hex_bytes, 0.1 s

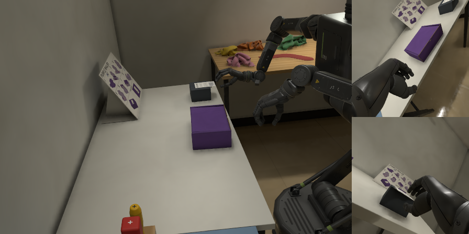R 185 669 1700, -87 49 -5, -49 -87 -2, 30, tips 15 24 124, 21 70 125, 4 69 125, -13 70 122, -27 72 110. L 284 573 1033, -4 100 2, 89 5 -46, 26, tips 15 -26 124, 21 -68 126, 4 -67 125, -12 -68 122, -27 -70 109. Base. Camera 1546, -4 45 89, 100 10 0

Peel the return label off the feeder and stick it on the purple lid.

7FF844874800800800AF0800800800800800800800800800800800800800800800800800800800800800BAC800800800800800800800800800800800800800800800800800800
